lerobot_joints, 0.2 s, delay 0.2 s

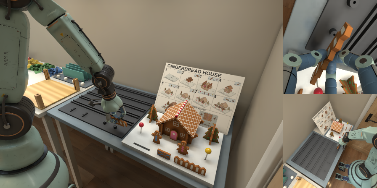R joints 42 3 139 37 24 -67, 264 -206 85, 23 -2 -97, 97 -12 23, 4, tips 0 -13 146, 6 5 144, -6 5 144. Torso joints 226. Base. Camera -267 -554 573, 81 33 -49, 39 -92 1
{"j1.pos": 41.8, "j2.pos": 3.4, "j3.pos": 139.0, "j4.pos": 37.3, "j5.pos": 23.7, "j6.pos": -67.0, "grip.pos": 3, "thumb_x.pos": 0.0, "thumb_y.pos": -13.3, "thumb_z.pos": 146.0, "index_x.pos": 6.2, "index_y.pos": 5.4, "index_z.pos": 143.8, "middle_x.pos": -5.6, "middle_y.pos": 5.5, "middle_z.pos": 143.6, "t1.pos": 225.9, "forward.pos": 0.0, "left.pos": 0.0, "turn_left.pos": 0.0}

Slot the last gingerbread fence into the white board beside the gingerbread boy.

{"j1.pos": 58.8, "j2.pos": 10.4, "j3.pos": 133.6, "j4.pos": 50.4, "j5.pos": 28.8, "j6.pos": -94.5, "grip.pos": 0, "thumb_x.pos": 0.0, "thumb_y.pos": 1.3, "thumb_z.pos": 138.6, "index_x.pos": -6.4, "index_y.pos": -4.2, "index_z.pos": 134.7, "middle_x.pos": 6.4, "middle_y.pos": -5.5, "middle_z.pos": 134.6, "t1.pos": 225.9, "forward.pos": -0.1, "left.pos": 0.1, "turn_left.pos": 0.0}
